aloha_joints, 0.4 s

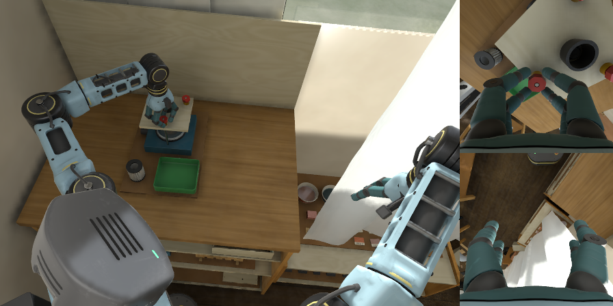R joints 131 -2 -136 30 -32 107 113, 560 -108 475, 0 0 -100, 0 100 0, 112, tips 19 -66 131, 19 66 131, -19 66 131, -19 -66 131. L joints 84 102 -85 98 91 -89 -166, 346 561 201, 0 0 -100, 95 30 0, 16, tips 19 16 131, 19 -16 131, -19 -16 131, -19 16 131. Torso joints 784. Base. Camera 137 -150 1052, 33 46 -82, 86 -51 5
[1.475, 1.772, -1.489, 1.702, 1.590, -1.558, -2.904, 0.14, 0.019, 0.016, 0.131, 0.019, -0.016, 0.131, -0.019, -0.016, 0.131, -0.019, 0.016, 0.131, 2.287, -0.030, -2.375, 0.528, -0.561, 1.861, 1.974, 1.00, 0.019, -0.066, 0.131, 0.019, 0.066, 0.131, -0.019, 0.066, 0.131, -0.019, -0.066, 0.131, 0.784, 0.000, 0.000, 0.000]

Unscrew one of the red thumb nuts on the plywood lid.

[1.472, 1.768, -1.486, 1.697, 1.592, -1.558, -2.775, 0.05, 0.019, 0.011, 0.131, 0.019, -0.011, 0.131, -0.019, -0.011, 0.131, -0.019, 0.011, 0.131, 2.287, -0.030, -2.374, 0.527, -0.561, 1.861, 1.974, 1.00, 0.019, -0.066, 0.131, 0.019, 0.066, 0.131, -0.019, 0.066, 0.131, -0.019, -0.066, 0.131, 0.784, 0.000, 0.000, 0.000]
